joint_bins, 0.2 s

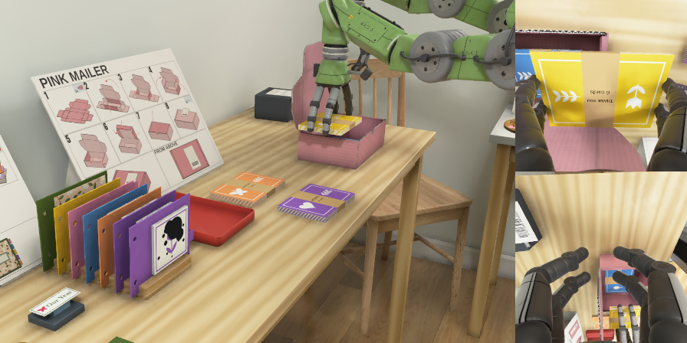R joints 21 30 62 13 135 140 -72, 597 -354 962, -2 16 -99, -100 0 3, 30, tips 19 -23 146, 18 23 147, -18 23 147, -18 -23 147. L joints -28 8 63 35 50 -136 -11, 521 -30 886, 0 2 -100, 0 100 2, 126, tips 18 79 143, 18 -79 143, -18 -79 143, -18 80 143. Torso joints 689. Base. Camera 25 1335 1278, 42 -84 -34, -89 -46 2

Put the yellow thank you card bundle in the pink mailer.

128 127 128 128 128 128 128 61 128 128 128 128 128 128 128 128 128 128 128 128 110 159 103 112 116 145 135 255 128 127 129 128 128 128 128 128 128 128 128 128 129 128 128 128
